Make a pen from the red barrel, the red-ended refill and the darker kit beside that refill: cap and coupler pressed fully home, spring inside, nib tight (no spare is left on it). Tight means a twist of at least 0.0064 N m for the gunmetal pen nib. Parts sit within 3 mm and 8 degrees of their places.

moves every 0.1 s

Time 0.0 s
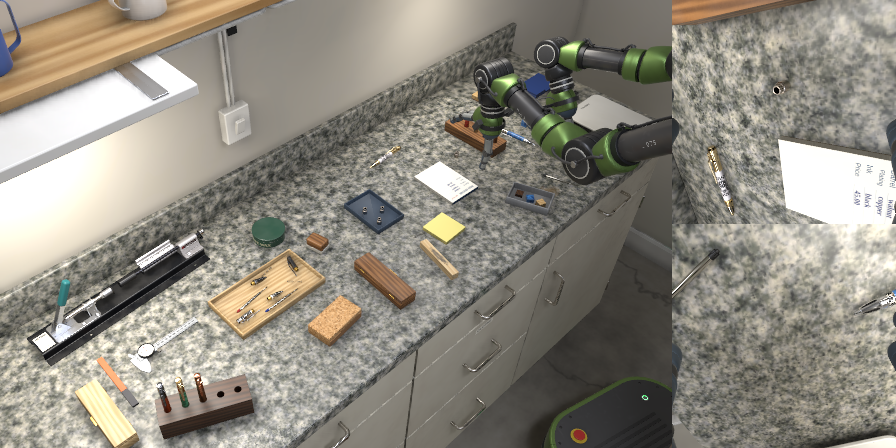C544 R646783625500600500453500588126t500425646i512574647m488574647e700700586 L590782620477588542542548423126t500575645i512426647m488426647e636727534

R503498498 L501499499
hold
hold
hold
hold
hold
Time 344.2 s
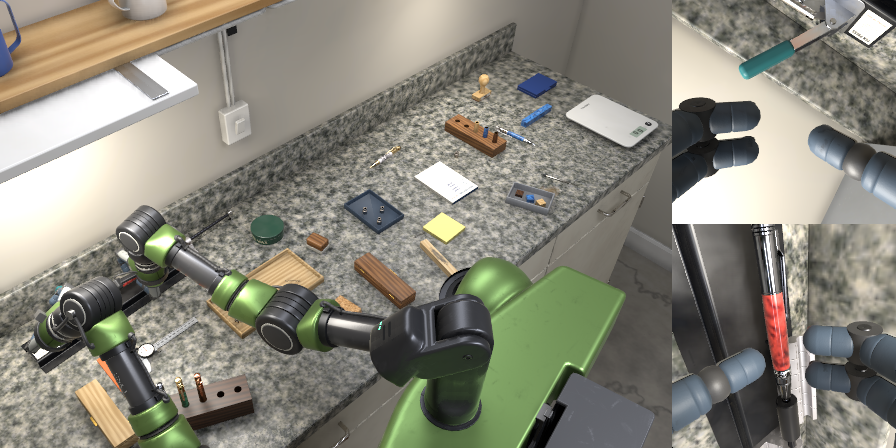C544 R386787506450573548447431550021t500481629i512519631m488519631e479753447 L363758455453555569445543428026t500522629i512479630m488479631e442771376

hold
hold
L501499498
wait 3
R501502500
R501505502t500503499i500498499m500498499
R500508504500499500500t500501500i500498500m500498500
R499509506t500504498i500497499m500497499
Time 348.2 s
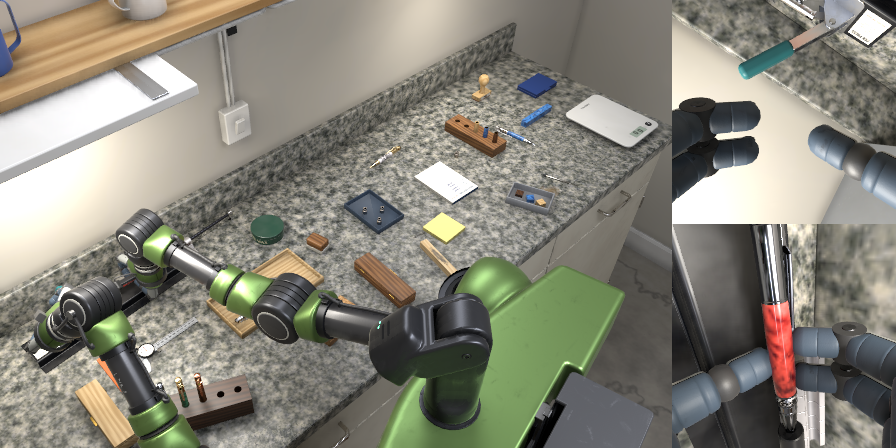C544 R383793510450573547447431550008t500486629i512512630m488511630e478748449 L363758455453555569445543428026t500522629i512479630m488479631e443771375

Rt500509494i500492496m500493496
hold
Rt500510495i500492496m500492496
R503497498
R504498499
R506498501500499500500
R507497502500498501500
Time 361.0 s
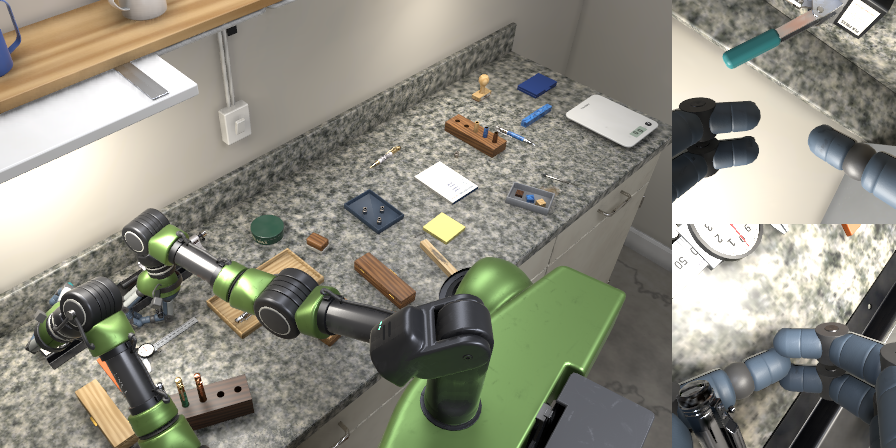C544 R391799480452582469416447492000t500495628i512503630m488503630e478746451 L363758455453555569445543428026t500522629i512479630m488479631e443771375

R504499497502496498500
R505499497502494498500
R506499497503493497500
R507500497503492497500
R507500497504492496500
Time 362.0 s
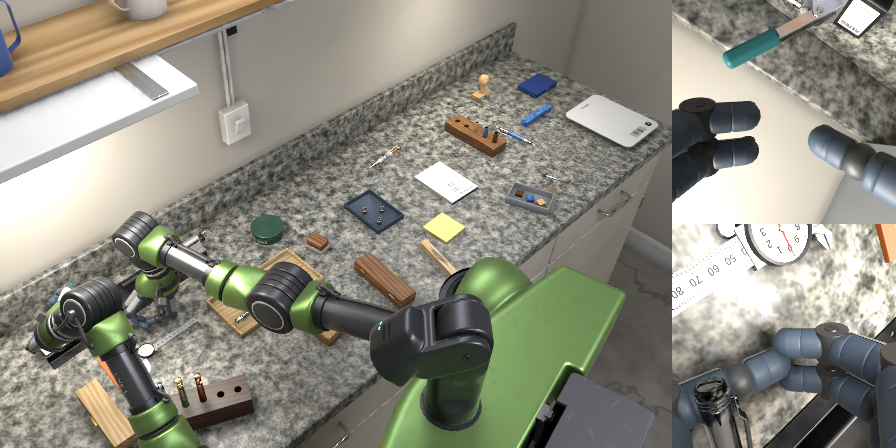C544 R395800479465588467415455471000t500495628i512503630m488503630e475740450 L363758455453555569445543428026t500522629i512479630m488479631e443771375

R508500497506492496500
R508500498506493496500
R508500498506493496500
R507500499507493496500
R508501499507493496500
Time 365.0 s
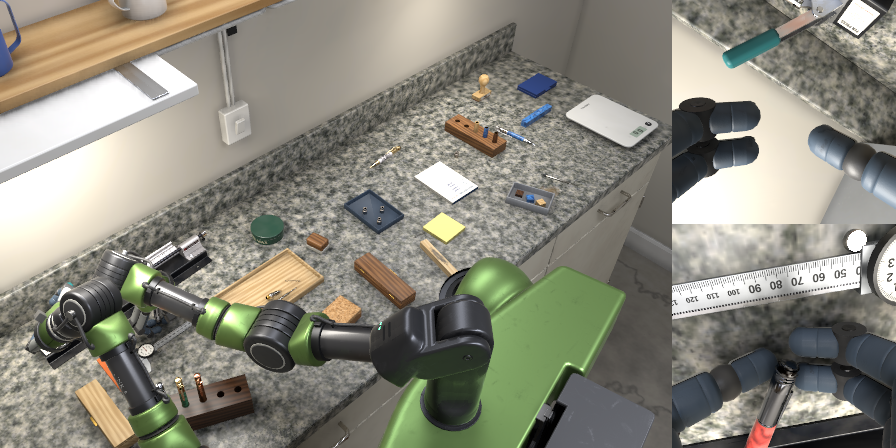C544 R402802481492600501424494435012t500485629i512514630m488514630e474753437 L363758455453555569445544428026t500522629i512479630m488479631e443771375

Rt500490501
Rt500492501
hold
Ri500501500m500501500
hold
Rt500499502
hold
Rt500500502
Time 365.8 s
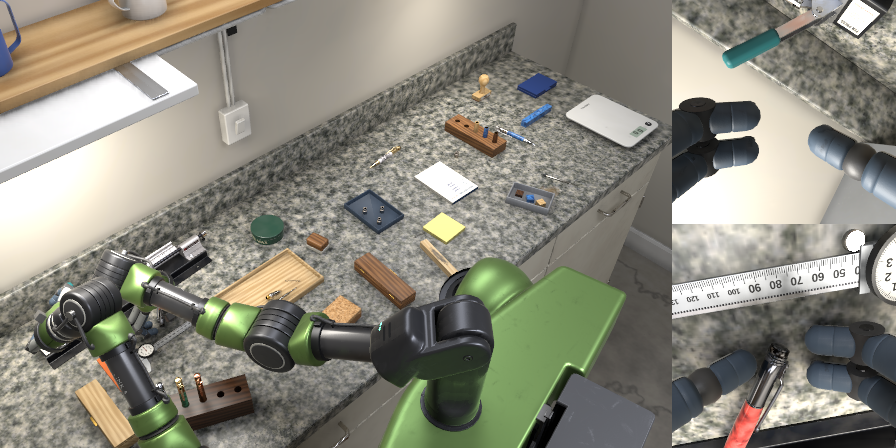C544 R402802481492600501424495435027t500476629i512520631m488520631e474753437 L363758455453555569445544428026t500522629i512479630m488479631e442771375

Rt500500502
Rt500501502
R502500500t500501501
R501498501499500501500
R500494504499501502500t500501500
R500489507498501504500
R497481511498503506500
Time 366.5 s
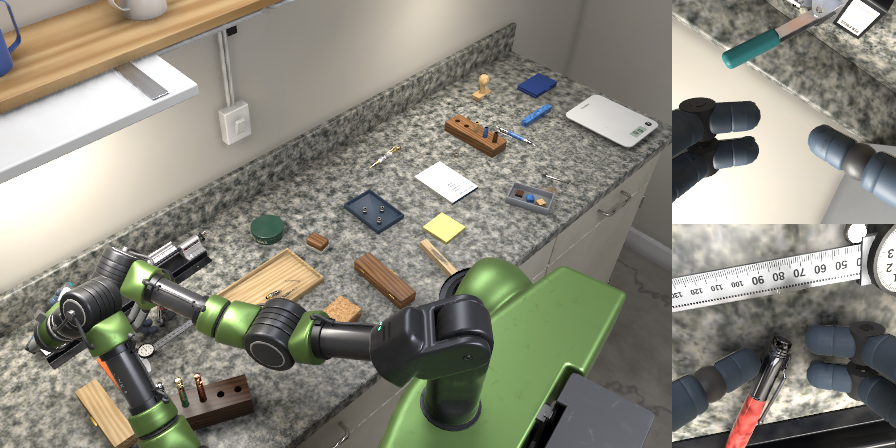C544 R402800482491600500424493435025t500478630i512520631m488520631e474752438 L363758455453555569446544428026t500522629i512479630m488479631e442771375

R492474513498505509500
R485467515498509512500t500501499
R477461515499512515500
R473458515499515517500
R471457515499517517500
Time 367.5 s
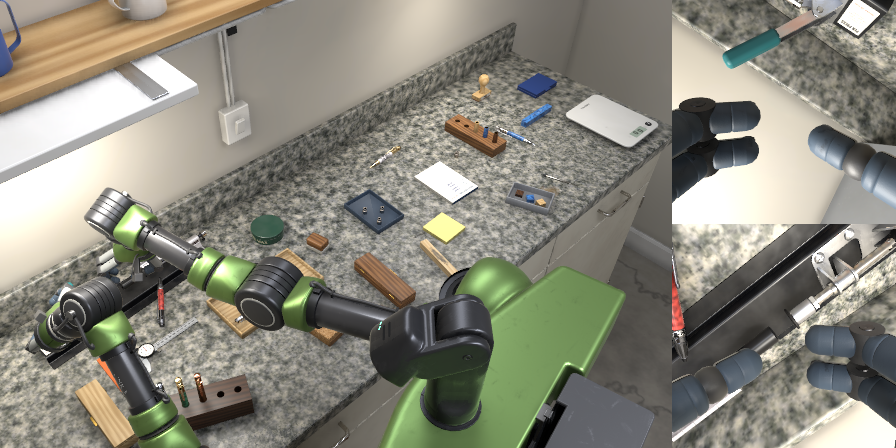C544 R385775494456589508414461468024t500479629i512520631m488520631e471732446 L363758455453555569445544428026t500522629i512479630m488479631e443771375

R490487508497523512500
R492491507496523511500
R494496505495524510500
R496499504495524510500
R498501504495524509500
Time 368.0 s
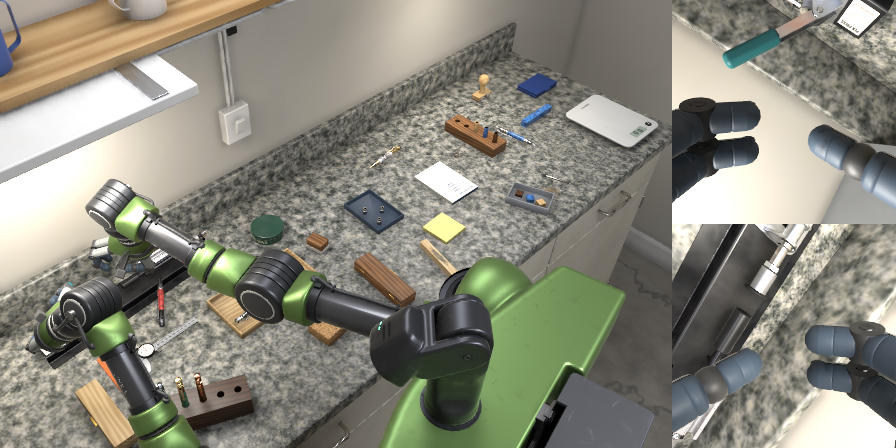C544 R381772497447583519415447498024t500479629i512520631m488520631e472730447 L363758455453555569445544428026t500522629i512479630m488479631e443771375

R500503503495524508500
R502505502495524507500
R503506501494525506500
R504506500494525506500
R504504500494525505500
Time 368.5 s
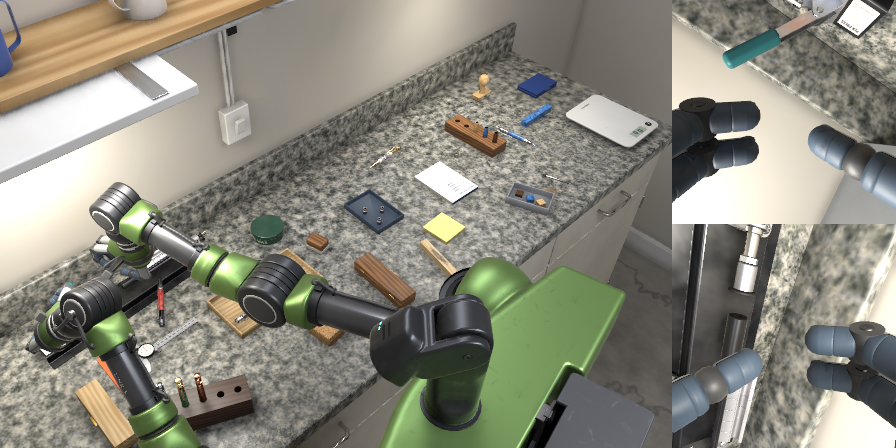C544 R380774499448579531425440528024t500479629i512520631m488520631e472734447 L363758455453555569445544428026t500522629i512479630m488479631e443771375

R505504499494525505500
R505503499494525505500
R505503498493524505500
R505501497493524504500
R505499497493524504500
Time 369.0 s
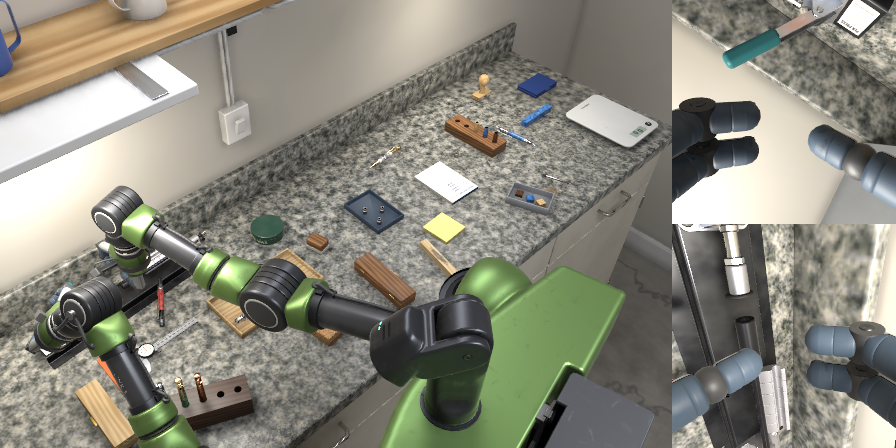C544 R381775499455579541443439555024t500479629i512520631m488520631e473736447 L363758455453555569445544428026t500522629i512479630m488479631e443771375

R506497496493525504500
R506496496493525504500
R506496496494521504500
hold
hold
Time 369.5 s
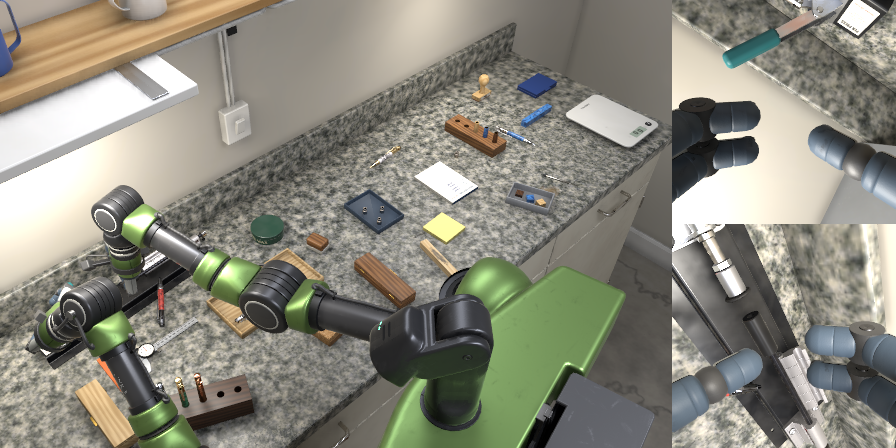C544 R383775499464581546466442574024t500479629i512520631m488520631e473737447 L363758455453555569445544428026t500522629i512479630m488479631e443771375

R502499499499503500500
R502500499499501500500
hold
hold
hold
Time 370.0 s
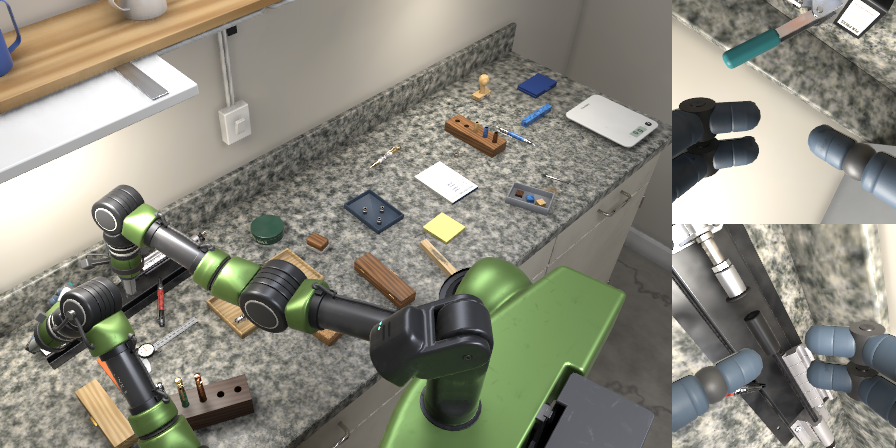C544 R383775499465581546468443576024t500479629i512520631m488520631e473737447 L363758455453555569445544428026t500522629i512479630m488479631e443771375

R503498497498507501500
R505496496496515502500
R507496495494521504500
R508496495493523504500
R509498494492524504500
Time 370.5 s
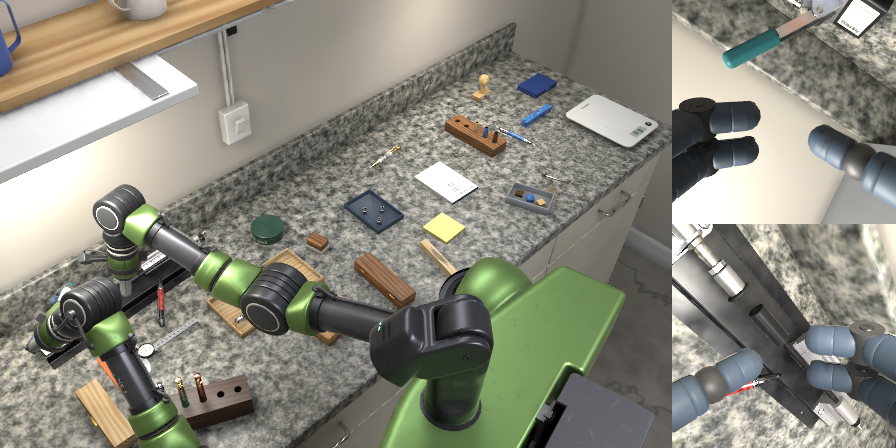C544 R384774498471583548484447583024t500479629i512520631m488520631e473738447 L363758455453555569445544428026t500522629i512479630m488479631e443771375

R509499494492524504500
R511501494491525504500
R512503494491525504500
R513505494491525504500
R514506495492524504500
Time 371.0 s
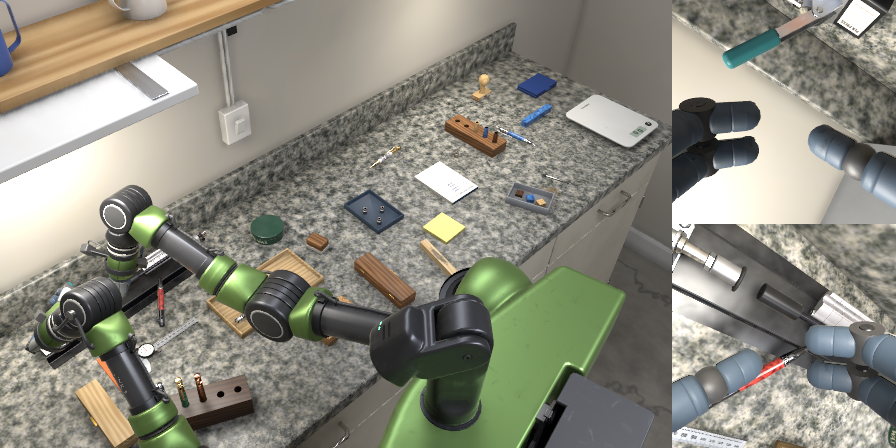C544 R389775495483587545518458589024t500479629i512520631m488520631e475743447 L363758455453555569445544428026t500522629i512479630m488479631e443771375

R515508494491524504500
R515509495491524504500
R515511495491524503500
R515512495491524503500
R515513495492524503500
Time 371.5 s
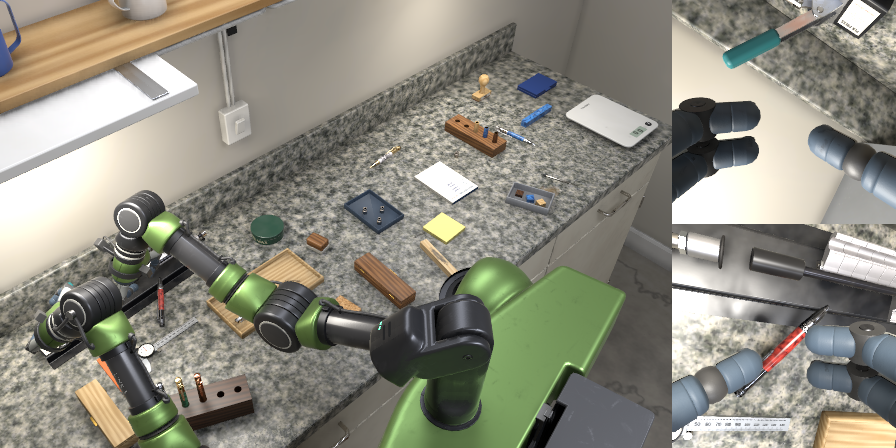C544 R394779494492592539548469582024t500479629i512520631m488520631e478752447 L363758455453555569445544428026t500522629i512479630m488479631e443771375

R515514496492525504500
R514514497492525504500
R513514499491524504500
R512513500491524504500
R510512502492524504500
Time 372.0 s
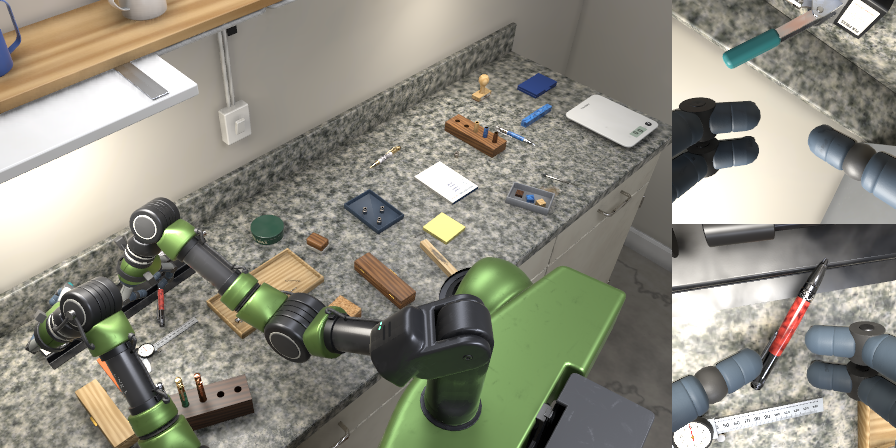C544 R399785493499596529574481565024t500479629i512520631m488520631e482760447 L363758455453555569445544428026t500522629i512479630m488479631e443771375

R508512503492524505500
R505510504492524505500
R504510505492524505500
R502509507492524505500
R500508508492524506500
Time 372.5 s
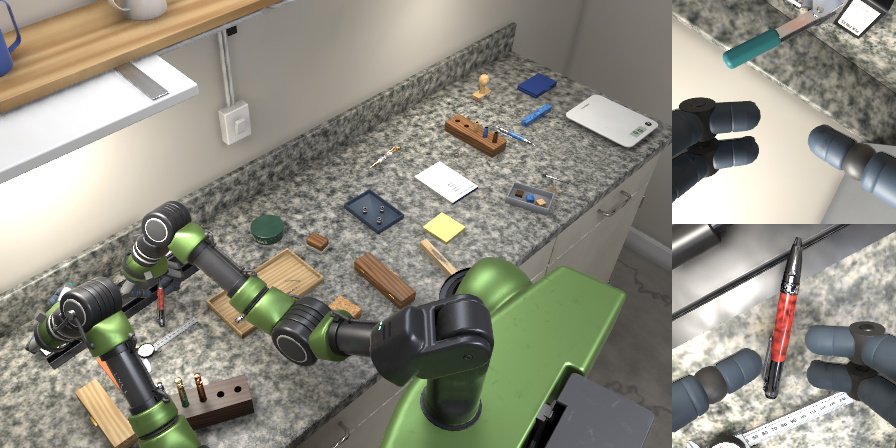C544 R401790495500598519592492539024t500479629i512520631m488520631e485764448 L363758455453555569445543428026t500522629i512479630m488479631e443771375

R499507508493522506500
R499505506494518505500
R499503505496513504500
R500502503497508503500
hold
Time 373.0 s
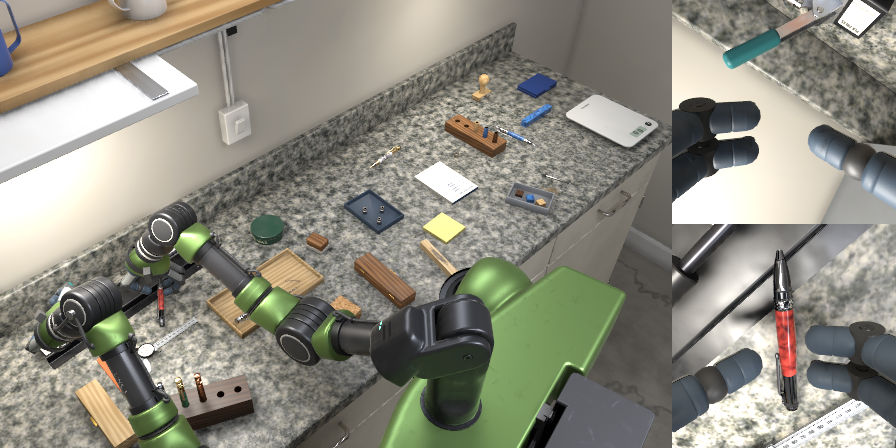C544 R400792497498599512598500520024t500479629i512520631m488520631e487765449 L363758455453555569445543428026t500522629i512479630m488479631e443771375

hold
R501499499500501500500
hold
hold
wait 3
R500499500
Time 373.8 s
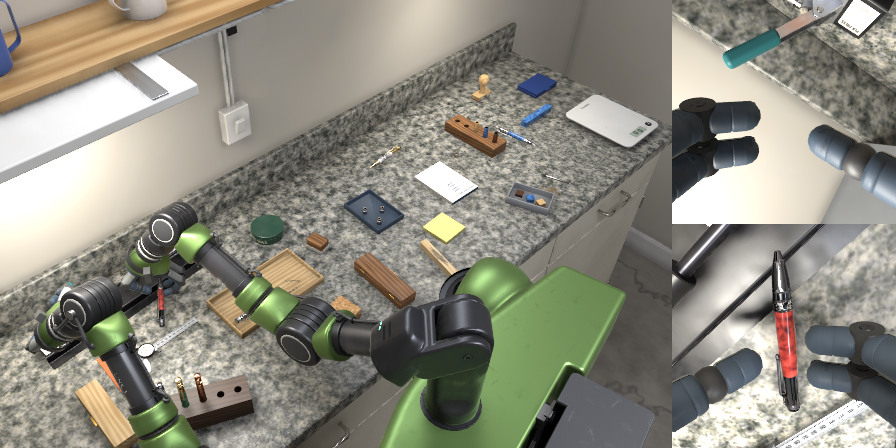C544 R400792497498599512598500518024t500479629i512520631m488520631e487765449 L363758455453555569445543428026t500522629i512479630m488479631e443771375

hold
hold
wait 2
R501502499t500501499i500499499m500499499
R502505498t500505497i500496498m500496498
R503510498t500502499i500498499m500498499
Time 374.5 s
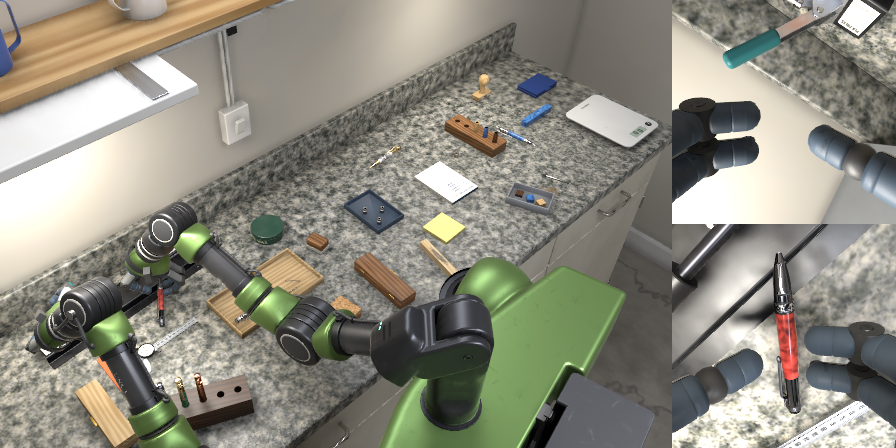C544 R400792498498599512598500518022t500480628i512519630m488519630e487765449 L363758455453555569445543428026t500522629i512479630m488479631e443771375

R504512498500499500500t500505498i500496499m500496499
R503513499t500498502i500501501m500501501
R503513499t500498502i500501501m500501501
R502512499t500498502
R502511499
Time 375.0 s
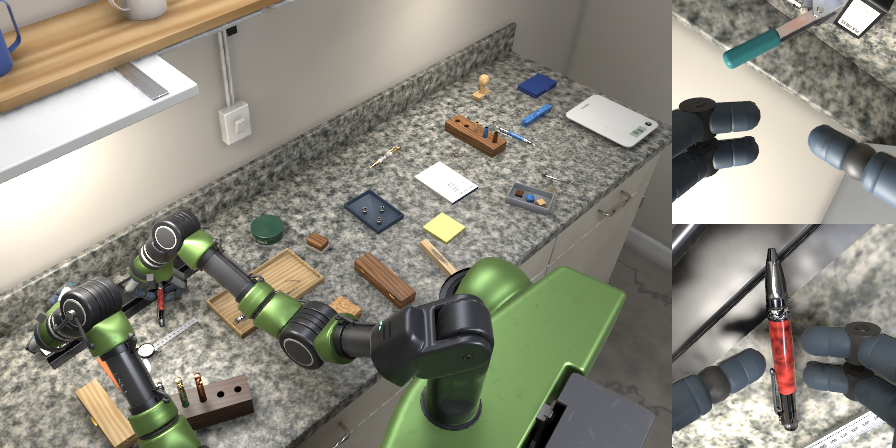C544 R401798497498599512598500519020t500481629i512518630m488518630e489768449 L363758455453555569445543428026t500522629i512479630m488479631e443771375

R501509499
R501507499
R501505499
hold
hold
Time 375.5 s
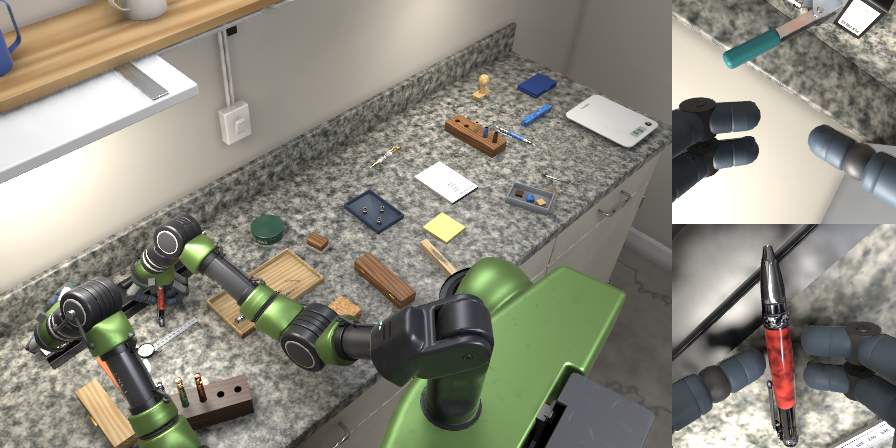C544 R401801497498599512598500519020t500481629i512518630m488518630e489769448 L363758455453555569445543428026t500522629i512479630m488479631e443771375

hold
hold
Rt500505500i500495500m500495500
hold
Rt500505500m500495500
Rt500505500i500495500m500495500
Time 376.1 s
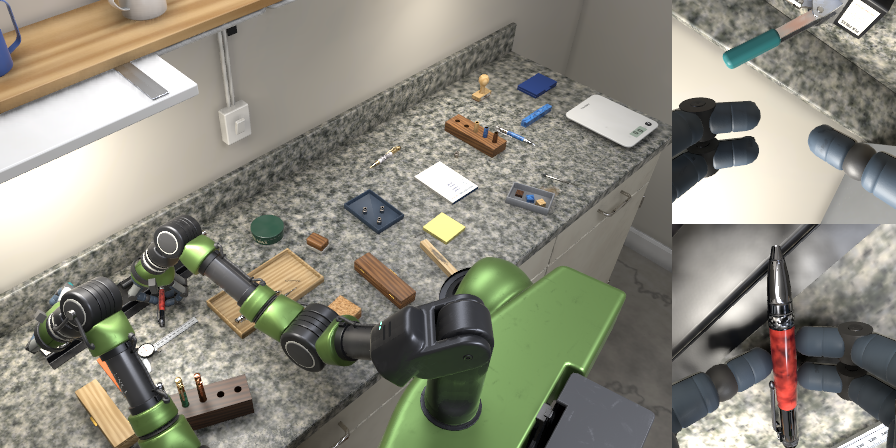C544 R401801497498599512598500519012t500485630i512514630m488514630e489769448 L363758455453555569445543428026t500522629i512479630m488479631e443771375

Rt500500499i500500501m500495500
Rt500502498i500499499m500499499
Rt500506496i500496497m500497497
Rt500510494i500493496m500495496
hold
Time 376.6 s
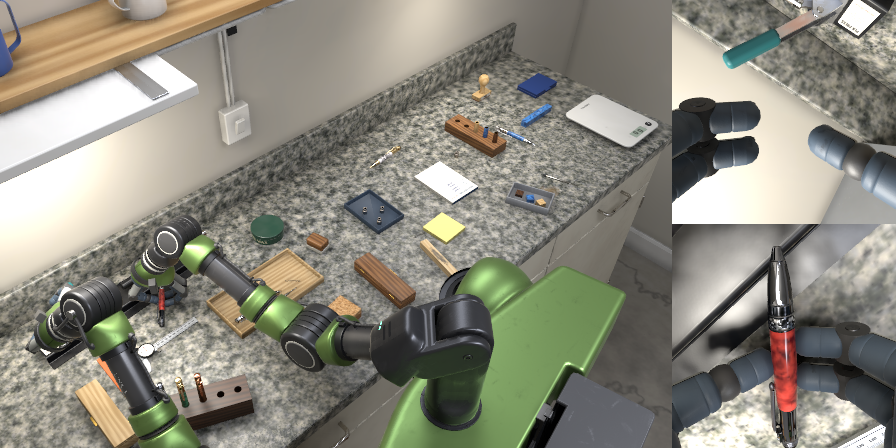C544 R401801497498599512598500519008t500487628i512513630m488512630e489769448 L363758455453555569445543428026t500522629i512479630m488479631e443771375

Rm500493497
Rt500507496
hold
Ri500493497
hold
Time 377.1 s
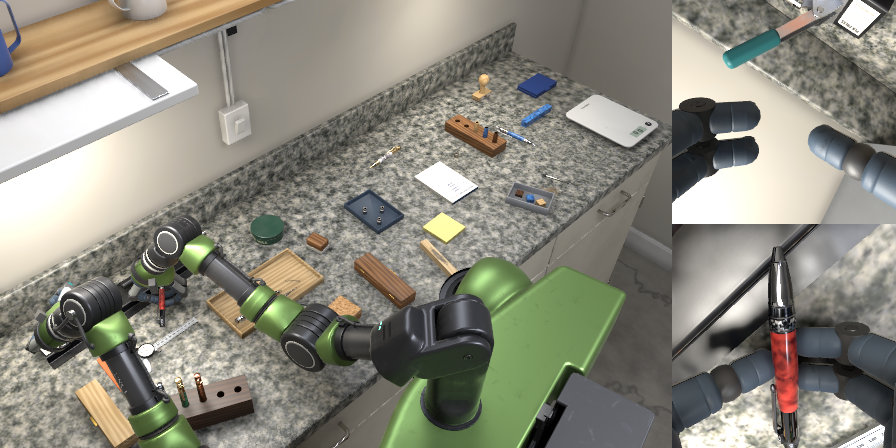C544 R401801497498599512598500519008t500488628i512513630m488512630e489769448 L363758455453555569445543428026t500522629i512479630m488479631e443771375

hold
hold
R501497499
R501495499 Lt500495498i500504499m500504499
R501490499 Lt500497500i500503500m500503500
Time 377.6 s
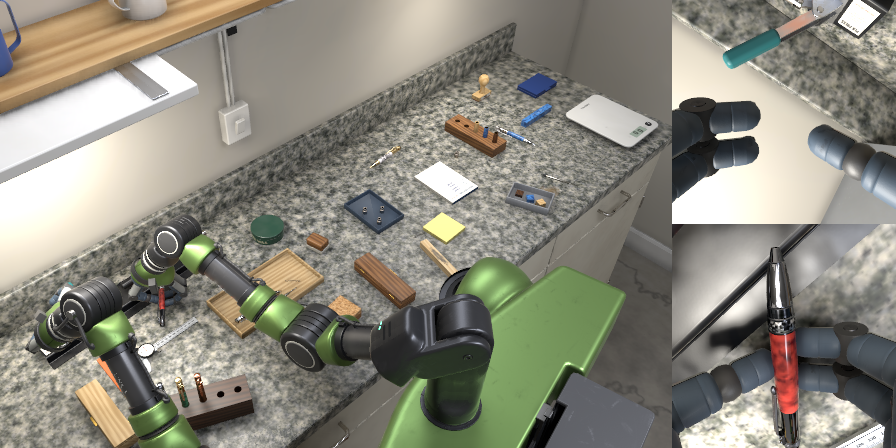C544 R401800497498599512598500519007t500488628i512512630m488512630e489769448 L363758455453555569445543428025t500522629i512479630m488479630e443771375

R502486498 Lt500495498i500504499m500504499
R503480497 Lt500489494i500509496m500509496
R504476495501499500500 Lt500498499i500502499m500502499
R504474494503497500500 Lt500493497i500506498m500506498
R504473492506493500500 Lt500505505i500497503m500497503
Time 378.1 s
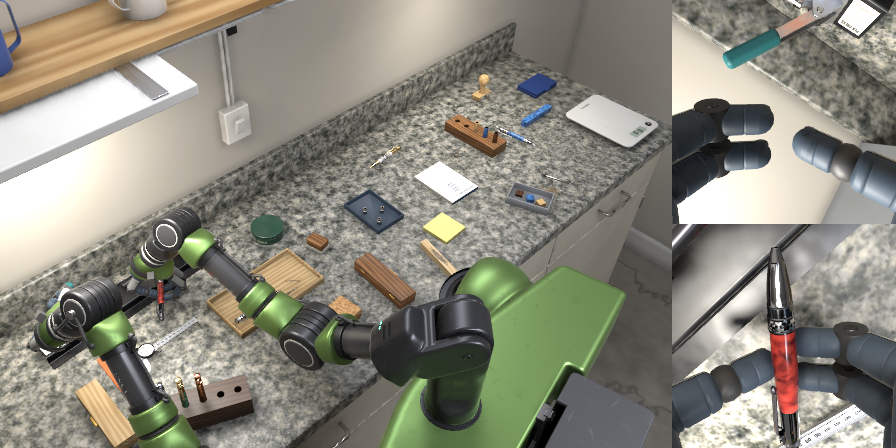C544 R402794496498599512598500520007t500488628i512512630m488512630e489768448 L363758455453555569445543428010t500513626i512486628m488486628e443771375

R503474491509488500500 Lt500505504
R501476490512484501500
R500478490514482501500
R499480490515480501500t500507497m500493496 Lm500499500
R498482491515480501500
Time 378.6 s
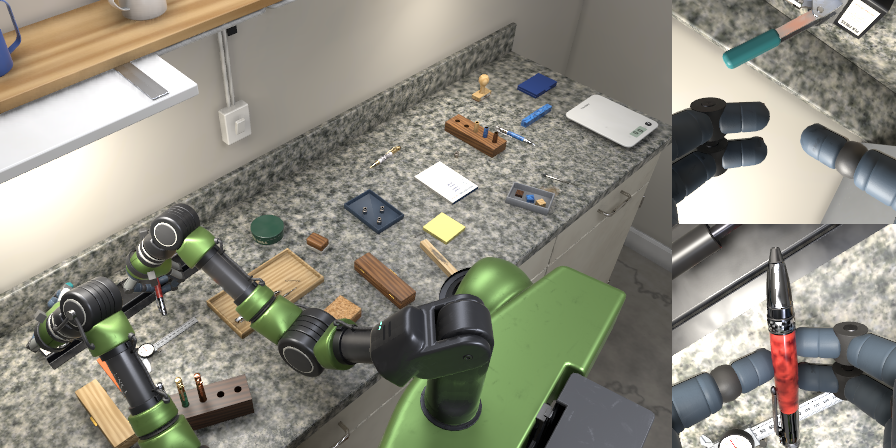C544 R402785494493596527592496539007t500488628i512512630m488512630e488770445 L363758455453555569445543428018t500518630i512484631m488483631e443771375

R497483492515480501500
R496484493515480501500
R495485495516480501500
R494487496516480502500
R493489498516480502500
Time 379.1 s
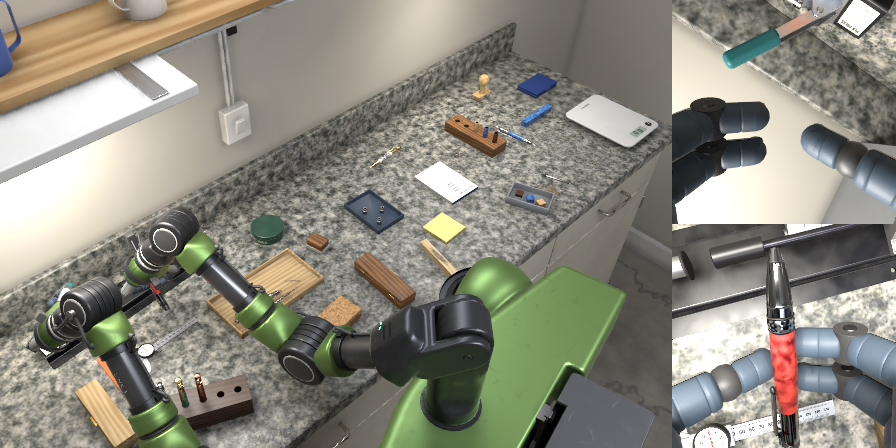C544 R400779492482589543579487560007t500488628i512512630m488512630e488772442 L363758455453555569445543428018t500518630i512483631m488483631e442771375

R492490499516480502500
R491490499516480502500
R490489500516479502500
R490489500516479502500
R490489500516480502500 L501499500502500498500
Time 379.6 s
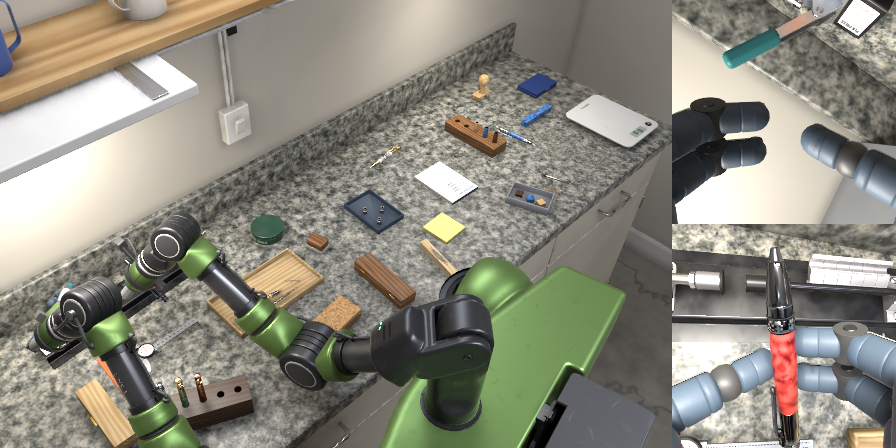C544 R396775492469579553562475574007t500488628i512512630m488512630e489774441 L363758455453555569445544428018t500518630i512483631m488483631e442771375

R490489500516480501500 L502499501504499495500
R490489499516480501500 L503499502507498490500
R491488499516480501500 L505499504509498486500
R491487499516480502500 L506499505512497483500
R492487499515481502500 L507499506512497482500
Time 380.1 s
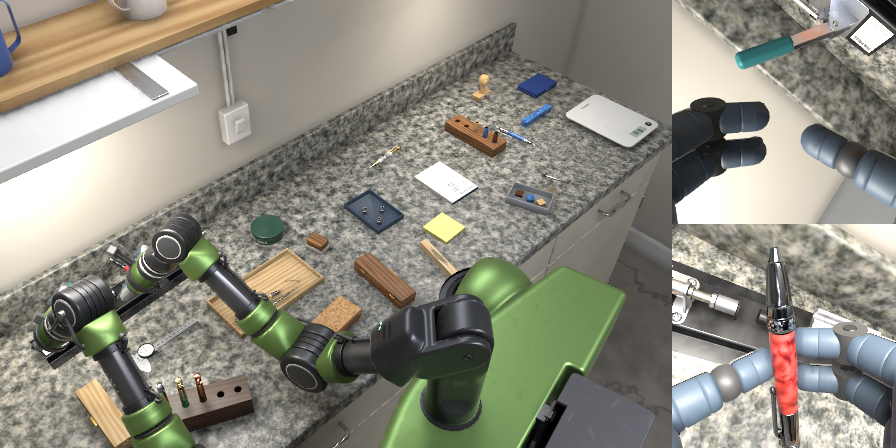C544 R391770493451565558539457581007t500488628i512512630m488512630e489774440 L364758457459555573453556432018t500518630i512483631m488483631e440769375

R494490499511486501500 L506499504509498486500
L504499502506499491500
R499496499503496500500
R501498499
hold
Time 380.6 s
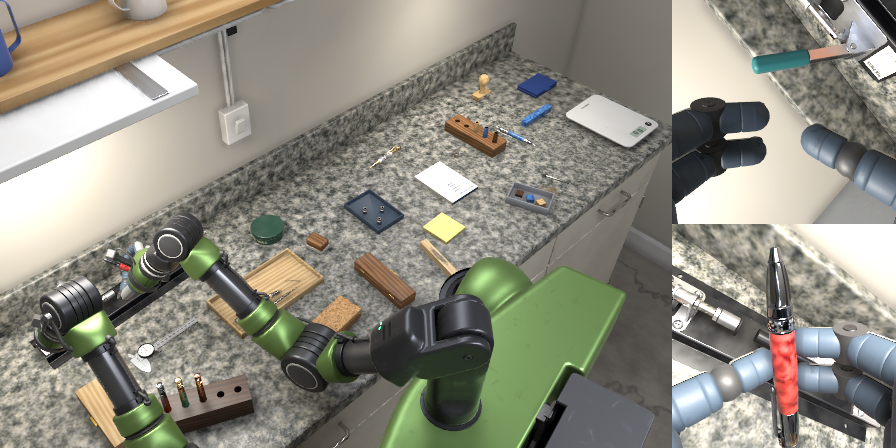C544 R389768493443559557529449581007t500488628i512512630m488512630e489775441 L366758458464553577463567436018t500518630i512483631m488483631e438768375

hold
hold
hold
L501499500
hold
L502499500
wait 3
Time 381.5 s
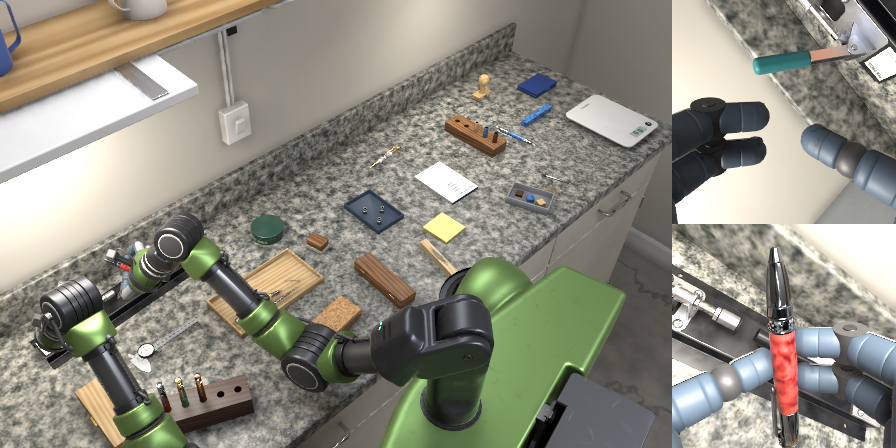C544 R389768492443559557529449581007t500488628i512512630m488512630e489775441 L366758458464553577463567436018t500518630i512483631m488483631e438768375

R498495499505494500500 L503499502504499494500
R496491498510488501500 L505499504508498487500
R494487498514483501500 L506499506511497482500
R494486497515481501500 L507498506513497480500
R494486497516480501500 L508498506514497479500
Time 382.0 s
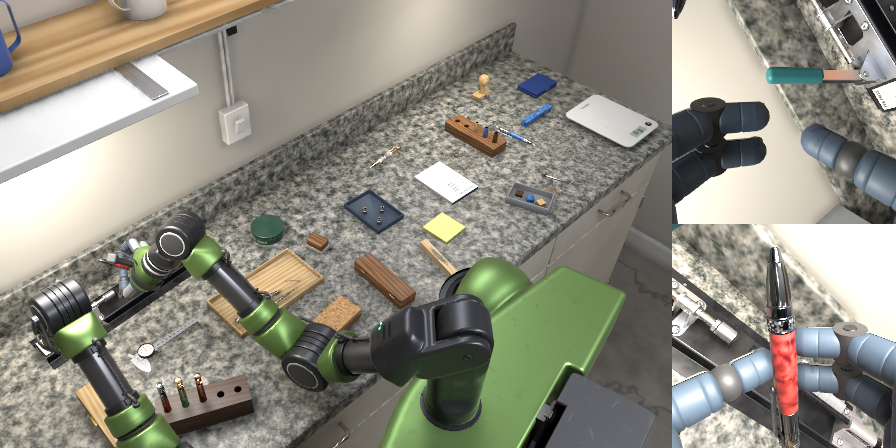C544 R387764492433550554516438577007t500488628i512512630m488512630e490775441 L368758461471550582478579443018t500518630i512483631m488483631e436767374

R495487497516480502500t500506497 L508498506514497478500
R495488497516480502500 L509498506514497478500
R495489498516480502500 L509497506513497478500
R495489498516480502500 L509496506513497478500
R496489498516480502500 L509496505513497478500
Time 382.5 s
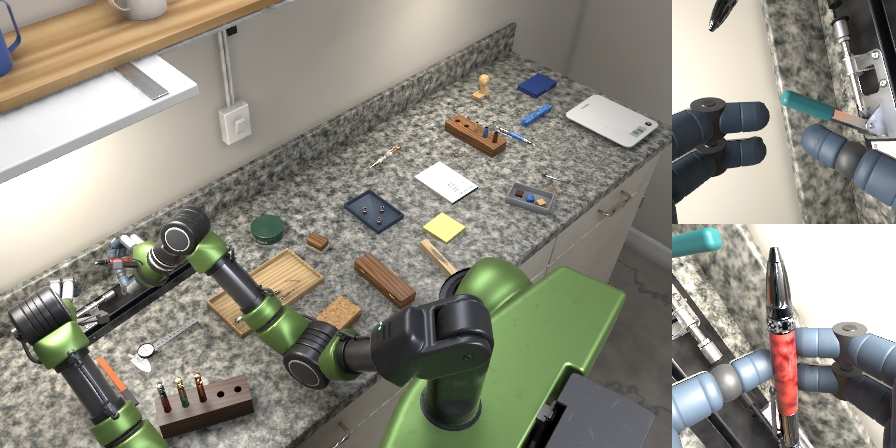C544 R384760491418538543498423564007t500488629i512512630m488511629e491775442 L371757463481542589506591458018t500518630i512483631m488483631e433766372

R496489498517480502500 L510495504512497477500
R496490497517480503500 L511495503512497477500
R496490497517480503500 L511494503512497477500
R497490497516480503500 L511493503512497477500
R497490497516481503500 L511493502511497477500
